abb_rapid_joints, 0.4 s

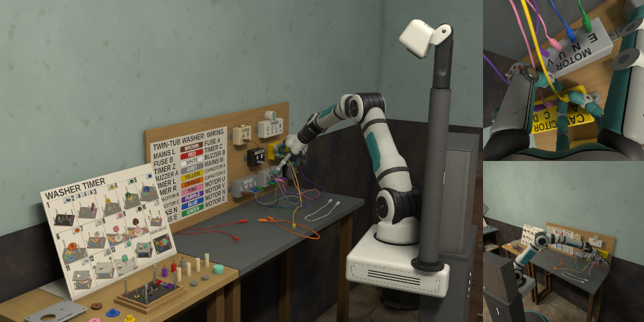R joints 47 34 78 42 33 -70, 653 -508 161, 69 -22 -69, 70 -2 71, 16, tips 0 -17 132, 113 -36 129, 11 10 131, -11 12 131, -113 -37 129. Torso joints 528. Base. Camera -268 1810 721, 42 -88 -22, -90 -43 0
MoveAbsJ [47.2,33.6,78.3,41.8,32.6,-69.7], vmax, fine, tool0;
g_MoveTo 16.2;
Set_thumb [0.0,-17.5,132.2];
Set_index [112.8,-36.5,129.3];
Set_middle [10.6,10.3,130.6];
Set_ring [-11.1,11.5,131.4];
Set_little [-113.0,-36.7,128.9];
Set_torso [528.4];
Set_base [0.0,0.0,0.0];

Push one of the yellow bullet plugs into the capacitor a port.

MoveAbsJ [47.4,33.3,78.9,42.5,32.3,-70.6], vmax, fine, tool0;
g_MoveTo 51.3;
Set_thumb [0.0,-28.4,133.1];
Set_index [112.0,-36.2,129.8];
Set_middle [-0.6,41.2,129.8];
Set_ring [2.4,39.7,128.7];
Set_little [-113.4,-36.8,128.5];
Set_base [0.1,-0.1,0.0];
